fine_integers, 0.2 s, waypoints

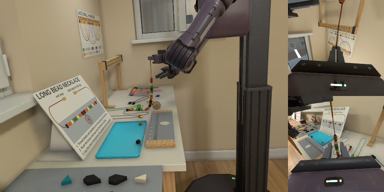R 357 -219 192, 70 69 -20, 70 -71 -1, 25. L 396 -170 312, 71 -70 0, 70 71 1, 3. Base. Camera 305 1141 417, 11 -96 -24, -99 -9 -8
35656,-21903,19188,-19634,-7908,-15950,2529,39609,-16995,31190,6129,14798,-6061,337,0,0,0

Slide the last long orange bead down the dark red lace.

35658,-21897,19304,-19634,-7909,-15952,2529,39623,-17001,31175,6170,14887,-6098,0,58,-38,0
